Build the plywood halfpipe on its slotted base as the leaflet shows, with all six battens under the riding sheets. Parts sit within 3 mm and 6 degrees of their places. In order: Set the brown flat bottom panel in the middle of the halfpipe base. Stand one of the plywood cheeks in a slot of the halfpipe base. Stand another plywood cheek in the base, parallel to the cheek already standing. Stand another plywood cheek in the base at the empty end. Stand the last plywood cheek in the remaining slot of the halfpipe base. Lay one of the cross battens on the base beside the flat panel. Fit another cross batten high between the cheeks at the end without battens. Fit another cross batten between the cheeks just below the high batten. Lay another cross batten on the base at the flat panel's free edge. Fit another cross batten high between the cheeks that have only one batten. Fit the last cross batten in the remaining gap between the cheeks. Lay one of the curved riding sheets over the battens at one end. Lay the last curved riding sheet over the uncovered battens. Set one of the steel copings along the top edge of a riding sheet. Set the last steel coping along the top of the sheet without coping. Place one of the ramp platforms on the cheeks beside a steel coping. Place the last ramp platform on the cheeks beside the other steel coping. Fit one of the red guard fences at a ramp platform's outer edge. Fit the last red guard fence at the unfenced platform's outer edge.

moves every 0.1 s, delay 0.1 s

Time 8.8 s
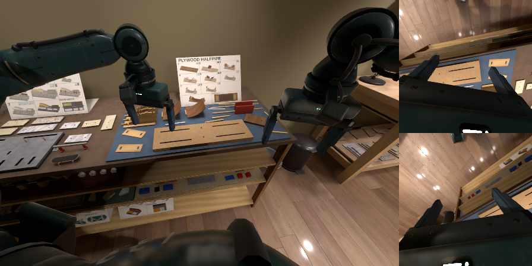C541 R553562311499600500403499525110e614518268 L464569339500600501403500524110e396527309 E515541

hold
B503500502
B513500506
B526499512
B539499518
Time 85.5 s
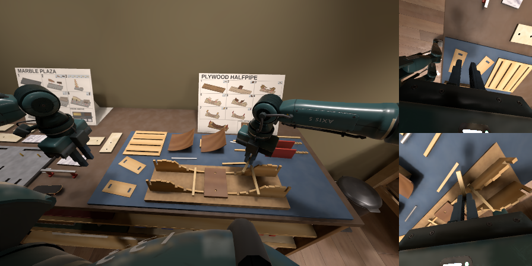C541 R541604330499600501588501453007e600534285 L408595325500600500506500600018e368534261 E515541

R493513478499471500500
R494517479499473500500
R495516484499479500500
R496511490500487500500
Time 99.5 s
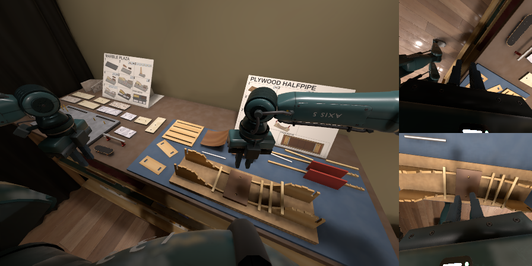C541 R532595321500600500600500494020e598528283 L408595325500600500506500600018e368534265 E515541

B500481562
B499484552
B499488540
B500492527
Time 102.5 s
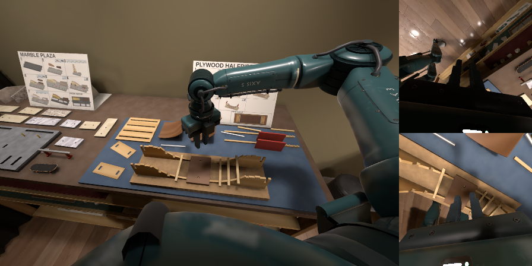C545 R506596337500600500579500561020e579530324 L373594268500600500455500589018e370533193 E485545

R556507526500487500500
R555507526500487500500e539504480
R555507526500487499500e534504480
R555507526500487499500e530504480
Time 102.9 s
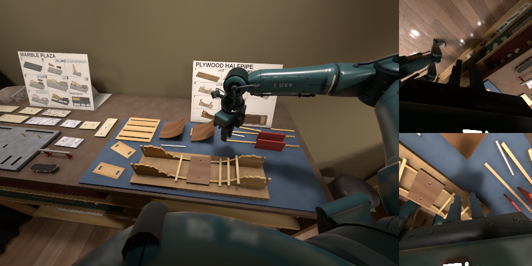C545 R529600348500600500567500574020e595533316 L373594268500600500455500589018e370533193 E485545

R556507526500486499500e526505481
R556507527500486500500e524505481
R555507526500487500500e519506484
R555508526500487500500e514505487
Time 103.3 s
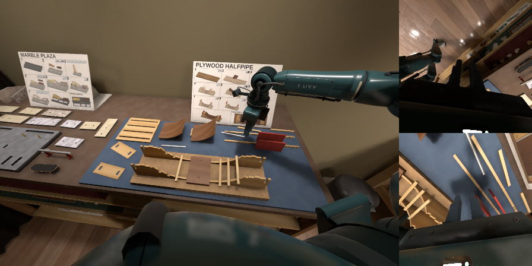C545 R549603358499600500553500585020e604535310 L373595268500600500455500589018e370533193 E485545

R555508526500486499500e511504489
R555508526500486499500e507504493
R555509525500487499500
R554513525500487500500
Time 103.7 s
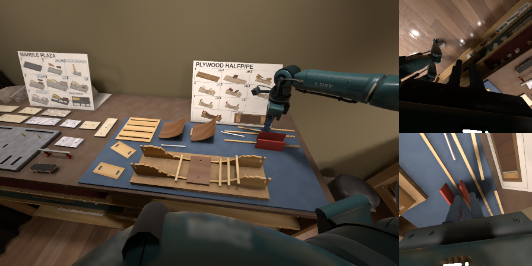C545 R575606370500600500534500594020e609537305 L373594268500600500455500589018e370533193 E485545

R552517524500487500500
R548521523500488499500
R543523520500489499500
R532519516500492500500
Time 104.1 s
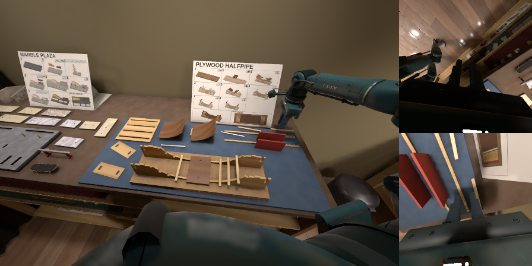C545 R596614380500600500518500598020e606541308 L373594268500600500455500589018e370533193 E485545

R521512510500495500500
R509505505
hold
R499500501
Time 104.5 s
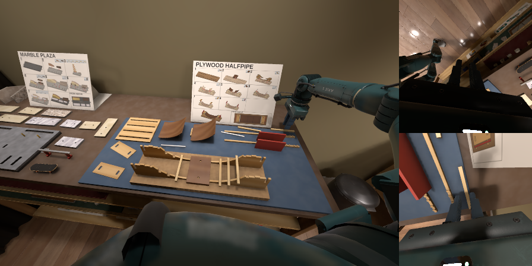C545 R601618383500600500514500599020e603544310 L373594268500600500455500589018e370533193 E485545

R500500501500499500500
hold
hold
R498505500
R497511501501501500500
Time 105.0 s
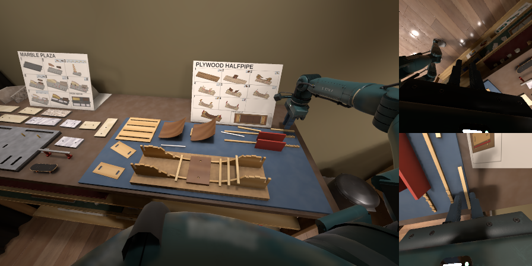C545 R601618383500600500513500599020e603544311 L373594268500600500455500589018e370533193 E485545

R498516501
R500517500
R500513500
R500508500
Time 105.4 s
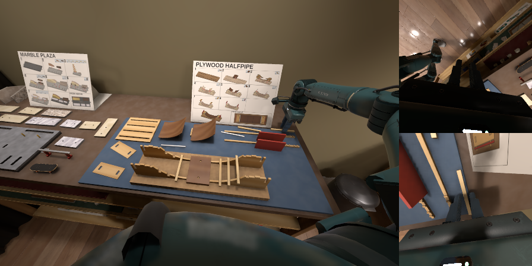C545 R601623383500600500514500599020e602546311 L373594268500600500455500589018e370533193 E485545

hold
R500501500
hold
R500500500500500500480
hold
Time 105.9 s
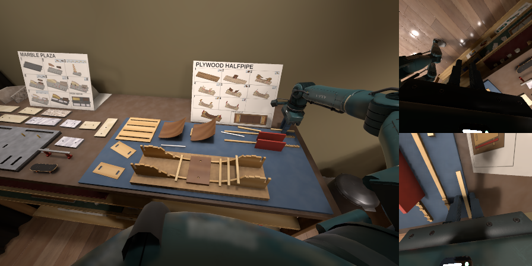C545 R601625383500600501514499599020e601547312 L373594268500600500455500589018e370533193 E485545

hold
hold
hold
hold
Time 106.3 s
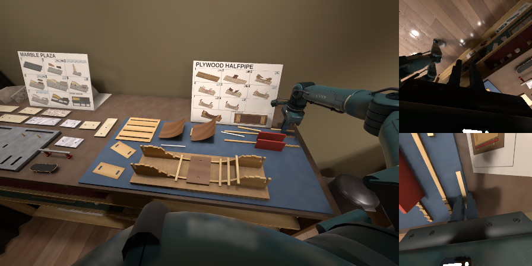C545 R601625383500600501514499599007e601547311 L373594268500600500455500589018e370533193 E485545

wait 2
R500496500
R498490499
R489481496500503500500
R479475492500507500500
R467472487500511500500e512482491
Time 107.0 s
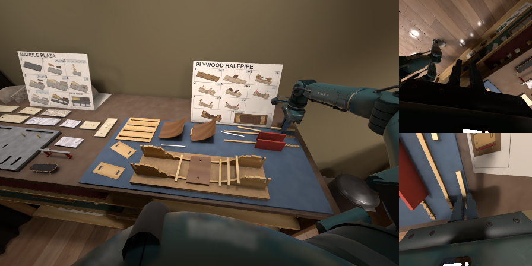C545 R599621382500600501515499599007e603545310 L373594268500600500455500589018e370533193 E485545

R457472483500514501500e511483491
R449474480500517501500e506485493
R447478479500518500500
R445485478500518500500
